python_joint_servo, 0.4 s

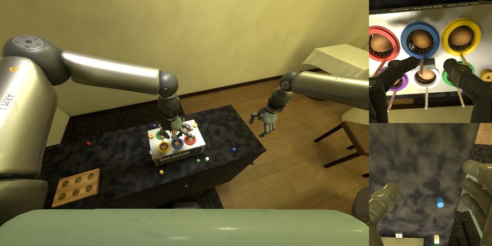R joints 103 53 -125 83 -67 10 -85, 557 -430 1030, 0 -1 -100, -90 -43 1, 77, tips 0 -49 145, 23 47 147, 0 46 147, -23 47 146. L joints 105 18 -112 108 -70 8 96, 469 58 1077, -1 1 -100, -14 99 1, 31, tips 0 26 145, 23 -100 132, 0 -23 147, -23 -98 133. Torso joints 889. Base. Head 0 52. Camera 132 -2 1613, 62 0 -79, 0 -100 0
right.servo_j([1.806, 0.925, -2.180, 1.457, -1.174, 0.172, -1.485])
right.gripper.move(0.077)
right.move_thumb(0.000, -0.049, 0.145)
right.move_index(0.023, 0.047, 0.147)
right.move_middle(0.000, 0.046, 0.147)
right.move_ring(-0.023, 0.047, 0.146)
left.servo_j([1.825, 0.320, -1.953, 1.876, -1.221, 0.147, 1.680])
left.gripper.move(0.031)
left.move_thumb(0.000, 0.026, 0.145)
left.move_index(0.023, -0.100, 0.132)
left.move_middle(0.000, -0.023, 0.147)
left.move_ring(-0.023, -0.098, 0.133)
torso.move(0.889)
base.move(0.000, 0.000, 0.000)
head.move(0.001, 0.900)

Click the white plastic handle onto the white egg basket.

right.servo_j([1.807, 0.925, -2.180, 1.457, -1.174, 0.172, -1.484])
right.gripper.move(0.078)
right.move_middle(0.000, 0.047, 0.147)
right.move_ring(-0.023, 0.047, 0.147)
left.servo_j([1.730, 0.086, -1.913, 1.743, -1.225, 0.104, 2.017])
left.gripper.move(0.032)
left.move_index(0.023, -0.103, 0.128)
left.move_middle(0.000, -0.024, 0.147)
left.move_ring(-0.023, -0.103, 0.129)
base.move(0.000, 0.000, -0.001)
head.move(-0.001, 0.900)
